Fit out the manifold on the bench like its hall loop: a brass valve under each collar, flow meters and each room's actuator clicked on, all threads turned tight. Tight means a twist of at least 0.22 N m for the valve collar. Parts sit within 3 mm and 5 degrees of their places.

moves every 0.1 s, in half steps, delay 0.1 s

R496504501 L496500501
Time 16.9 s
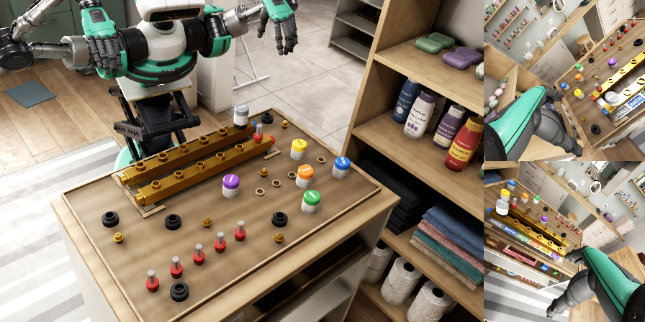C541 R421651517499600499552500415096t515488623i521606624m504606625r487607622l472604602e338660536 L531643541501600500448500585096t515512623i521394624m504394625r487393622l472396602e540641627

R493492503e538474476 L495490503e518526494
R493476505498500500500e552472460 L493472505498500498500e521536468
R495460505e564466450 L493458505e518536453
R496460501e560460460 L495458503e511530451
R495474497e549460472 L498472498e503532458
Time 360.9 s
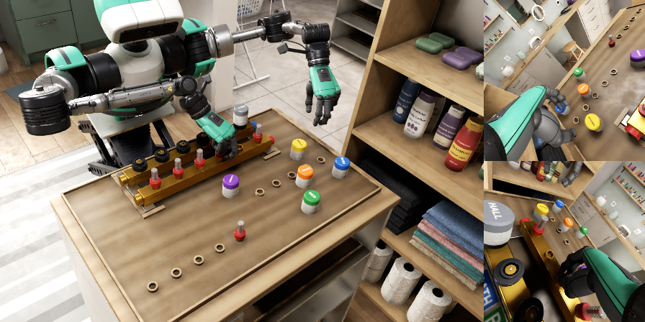C541 R499699480501600499593499464000t524551616i522557623m506561623r490543556l478542550e400649447 L563676498499600500470500595048t515484624i524422625m506422625r490460566l479461559e542658599

R490500498t495514493i498486495m495484494
R490496498t494509497i498489497m495487496r499501499
R491494496t494501501i499492498m498490497
Rt494499501i499493498m499492497r499500500
Rt493488504i500502500m500500499r500499502l501499503
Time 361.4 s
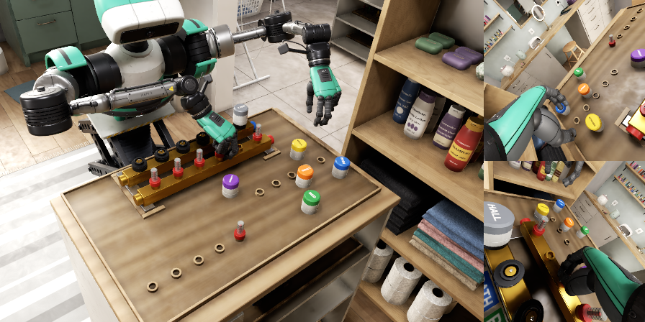C541 R500698481500600500593500464000t523550618i523558625m506561625r490544555l478542550e400649447 L563676498499600500470500595048t515484624i524422625m506422625r490460566l479461559e542657599

R491498494t492474505i501512500m500510499r501496506l501498507
Rt492470505i501515500m500512499r501497509l501498508
Rt490467505m499512499
Rt490475502i500506501m500506500l500499503
Rt497493500m500501500r500500502
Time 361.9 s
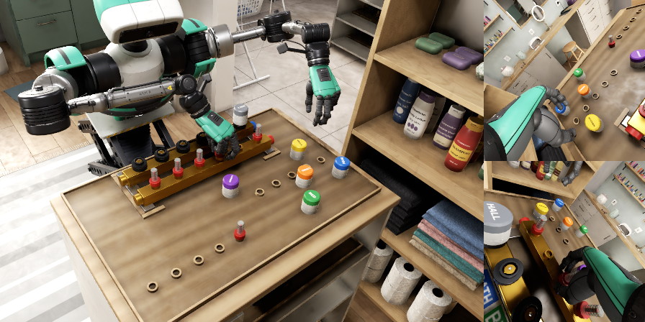C541 R498698480500600500593500463035t516523624i524572625m507573625r491540564l479539558e399648447 L562675497500600500470500595048t515484624i524422625m506422625r490460566l479461559e542657599

Rt501503500
R500492502
R498476500
R497464497t501502500e492478507
R497466497
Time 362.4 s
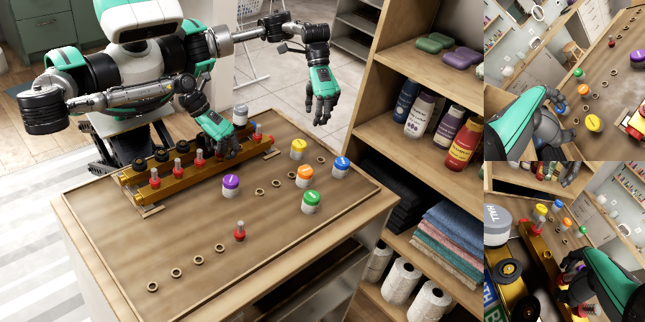C541 R498696480500600500593500463041t515518624i524575626m507574625r491540566l479539559e399648447 L563675497500600500470500595048t515484624i524422625m506422625r490460566l479461559e542657599

R498476498
hold
hold
hold
Rt500505500i500493499m500495500
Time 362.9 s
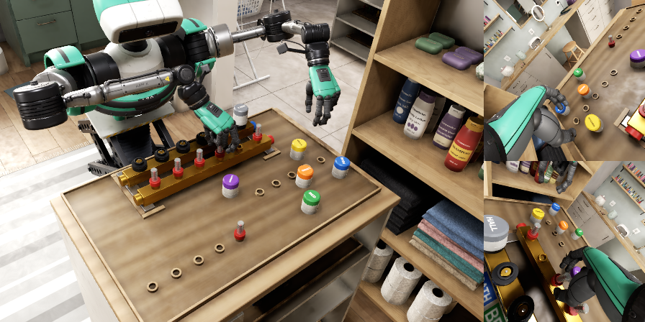C541 R498690479500600500593500463040t515519624i524574626m507574625r491540566l479539559e398645448 L563676497500600500470500595048t515484624i524422625m506422625r490460566l479461559e542657599

Rt500511500i500488499m500489500
Rt500511500i500487500m500489500
Rt500511500i500489500m500488500
Rt500502500i500499500m500499500
Rt501513496i499494498m499494498r499501498l500501498
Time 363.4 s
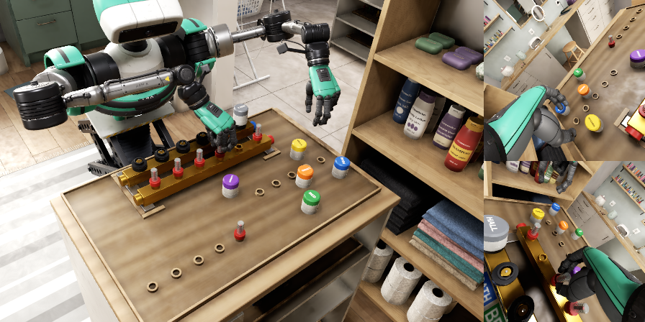C541 R498690479500600500593500463016t515531624i524561626m507562625r491540566l479539559e398645448 L562675497500600500470500595048t515484624i524422625m506422625r490460566l479461559e542657599

Rt502524490i498490495m499489494r500500497l501500497
Rt504532485i497484494m499483492r500500497l501501497
Rt503529486r500500497l501501497
Rt503528487i498489496r500500497
R500502500t502525488i498491496m499485493r500500497l500500498
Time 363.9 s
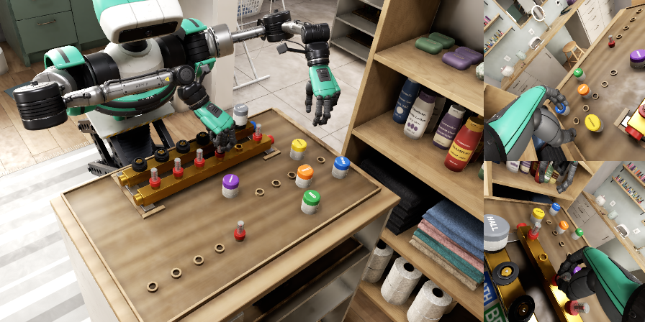C541 R498691479500600500593500463005t516537623i523555624m506560624r490540562l479540556e398645448 L562675497500600500470500595048t515484624i524422625m506422625r490460566l479461559e542657599

R500508500t501519493i499494498m499488495r500500497l500500498
R500514500l500500498
R500518498t502520492r500501498l500501498
R500524498t502524490i498492497m500486494r500501498l500501498
R500530498t503527488i498491496m500485493
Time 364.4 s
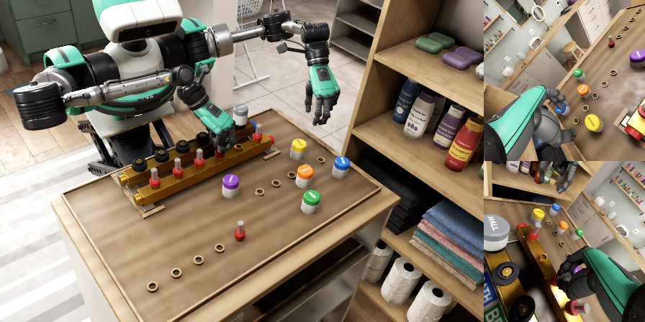C541 R498691479501600500593499463005t515537623i523555624m505560624r490540558l479540553e398646448 L562675498500600500470500595048t515484624i524422625m506422625r490460566l479461559e542657599

R500536498t503528486i498490495m500484492r499501499l500501499
R500542498t504528486i498490495m501485493
R501544496r499501499
hold
hold
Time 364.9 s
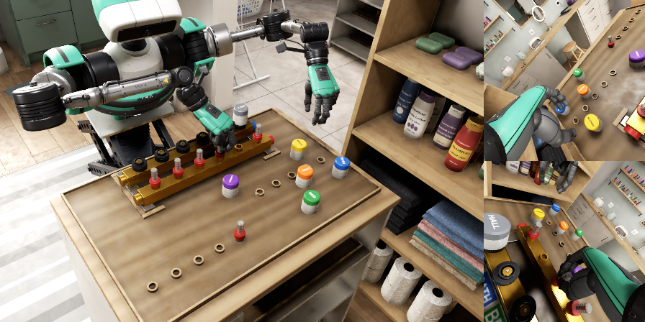C541 R498692480502600499593498463003t516538622i523553622m506560624r490541557l478542551e398646448 L562675498500600500470500595048t515484624i524422625m506422625r490460566l479461559e542657599

Rr500502499
hold
R500536498
R500522498
R500508498
R500502498
R500500498502500502500
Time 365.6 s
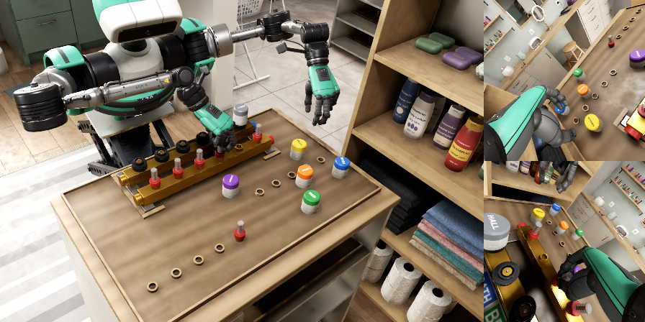C541 R498692479501600500593499463004t516537622i523553622m507560624r490543556l478542551e398646448 L562675498500600500470500595048t515484624i524422625m506422625r490460566l479461559e542657599

R498500498
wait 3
R500500498
R500498498
hold
hold
R500500498t501515495i499495498m499492497e499490504
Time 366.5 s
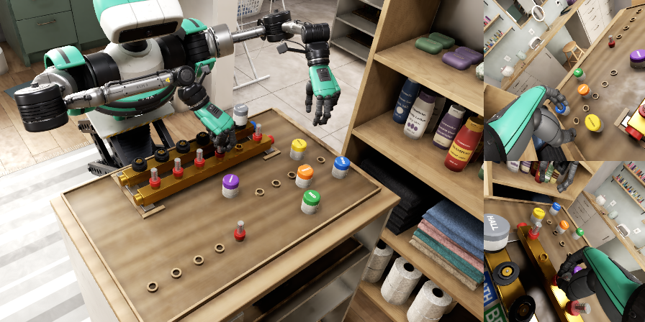C541 R498691479500600500593500463004t517537622i523553623m507560624r490543556l478542551e398646448 L563675497500600500470500595048t515484624i524422625m506422625r490460566l479461559e542657599

Rt500501500i500499500m500499500
Rt500499500i500501500m500501500
R498496498t500499500i500502500m500502500
R498476500t500499499i500503500m500502500
R499450496t500501499i500500499m500500499
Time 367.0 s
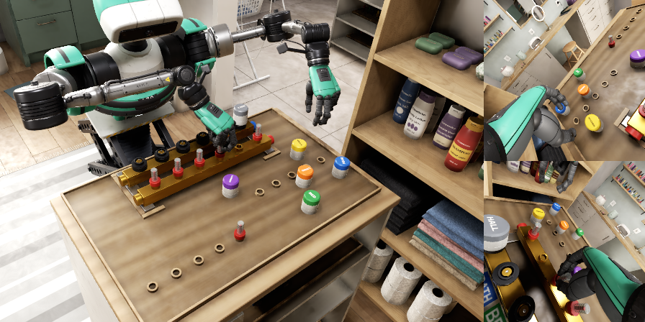C541 R498690479500600500593500463009t517534623i523556623m507562625r490543556l478542551e398645448 L563675497500600500470500595048t515484624i524422625m506422625r490460566l479461559e542657599

R504432482500502500500t500494500i500505500m500505500r500499501l500499501
R510430463500504500500t499486500i500515501m500511500r500499502l500500503
R516454434500506500500t499485501i500518502m500512501r500498506l500499504e497486505
R524482409500506500500t499490501r500499504l501497504
R527504395500508500500i500505501r500499506l501498505
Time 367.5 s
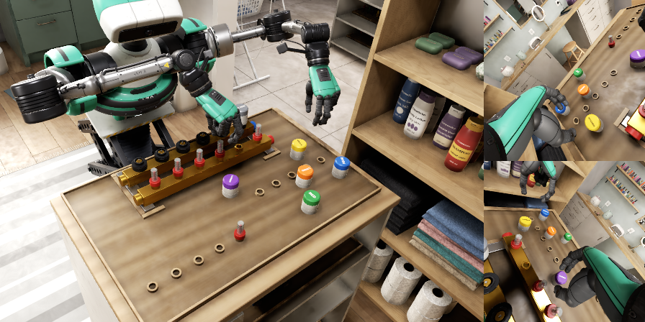C541 R500676470500600500592500460036t516521623i523572625m507573625r490541560l478541554e398642450 L562675498500600500470500595048t515484624i524422625m506422625r490460566l479461559e542657599

R527514393500508500500r500499505
R527520395500508500500i500501500
R527524395498508500500l500500502e518512500
R526528397498508500500r500500501
R526530397498510500500
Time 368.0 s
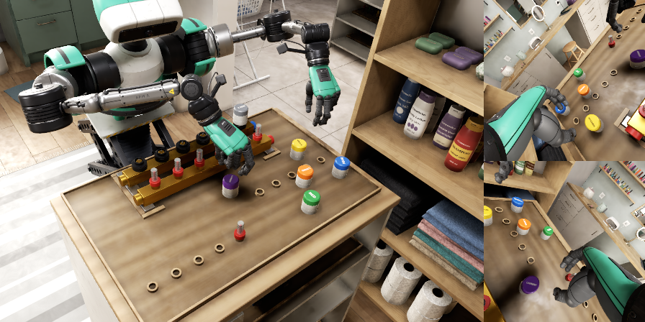C541 R507680443500600500589501455041t515519624i523575625m507575625r490540565l478539559e401647448 L562675497500600500470500595048t515484624i524422625m506422625r490460566l479461559e542657599

R525532405500508500500
R520536416498508500500
R516536434498506498500
R513536450498506498500
R509530467
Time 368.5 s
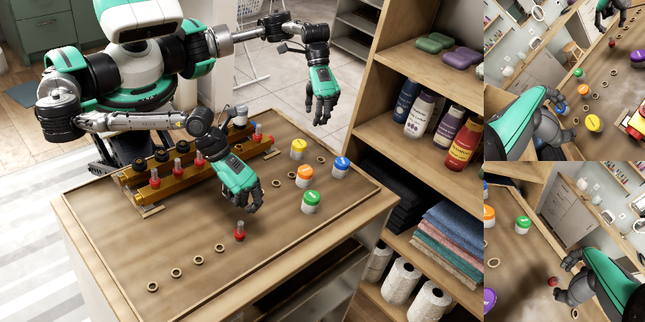C541 R513687422500600501586501449041t515519624i523575625m507575625r490540566l478539560e408653448 L562675497500600500470500595048t515484624i524422625m506422625r490460566l479461559e542657599

R506526483
R501516494
R500508500
Re502490502
hold
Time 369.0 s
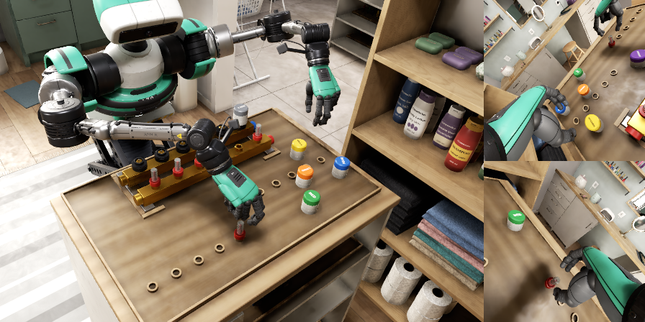C541 R514692419500600500585500448041t515519624i523575625m507575625r490540566l478539560e409656448 L562675497500600500470500595048t515484624i524422625m506422625r490460566l479461559e542657599

hold
hold
hold
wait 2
R498520502
R498540502
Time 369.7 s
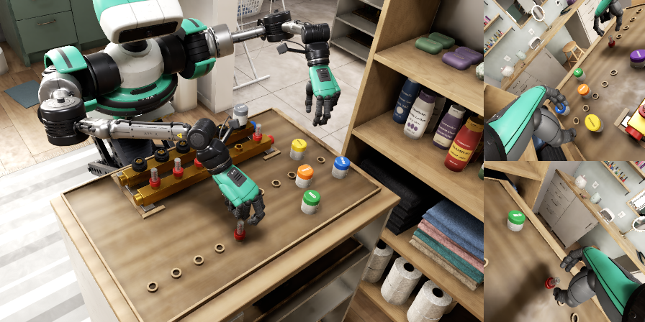C541 R514692419500600500585500448041t515519624i523575625m507575625r490540566l478539560e409655448 L562675497500600500470500595048t515484624i524422625m506422625r490460566l479461559e542657599

R496562499
R498564498500502500500t500502500i500498500m500497500
R498560500t500508500i500493500m500492500
R500544502t500511500i500489500m500488500e498506498
R500526502t500511500i500489500m500493500
